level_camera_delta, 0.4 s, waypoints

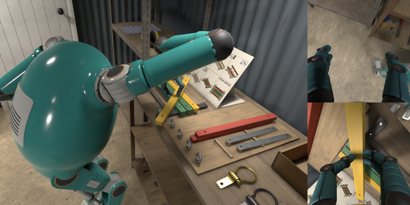R 114 516 849, 29 95 -10, -87 30 38, 17, tips 0 -17 144, 12 17 145, -12 17 145. L -429 858 1122, 39 86 33, 65 0 -76, 126, tips 0 75 145, 12 -74 147, -12 -74 147. Base. Camera 1441, 2 55 83, 100 -3 0

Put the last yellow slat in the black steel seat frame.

R447503600499435497485t500531482i500479490m500479490 L500500500500500500500
